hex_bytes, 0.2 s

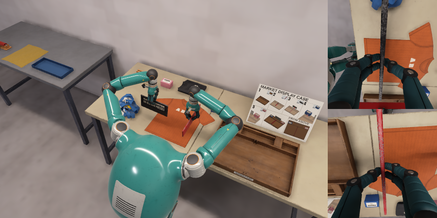R 174 1187 1095, 0 100 0, -88 0 48, 2, tips 0 -9 145, 12 10 146, -12 10 147. L -84 1157 1227, 0 100 0, 49 0 87, 2, tips 0 8 145, 12 -11 146, -12 -10 146. Base. Camera 2176, -1 71 71, 100 1 0

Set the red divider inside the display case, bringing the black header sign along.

800800800800800800FFF800800800800800800800800800800800800800800800FFF80080080080080080080080080080B633800
